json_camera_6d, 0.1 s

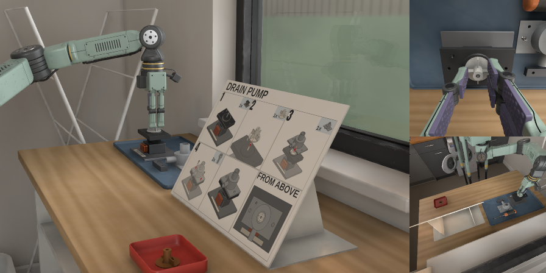R -152 -48 1552, 0 98 21, 41 19 -89, 28. Base. Camera 403, 0 -98 -22
{"arm": {"position": [-0.152, -0.048, 1.552], "rotation": [0.912, -0.086, 0.401, 0.410, 0.195, -0.891], "gripper": 0.028}, "base": [0.000, 0.000, 0.000]}

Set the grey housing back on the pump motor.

{"arm": {"position": [-0.152, -0.048, 1.552], "rotation": [0.912, -0.084, 0.402, 0.411, 0.195, -0.891], "gripper": 0.036}, "base": [0.000, 0.000, 0.000]}
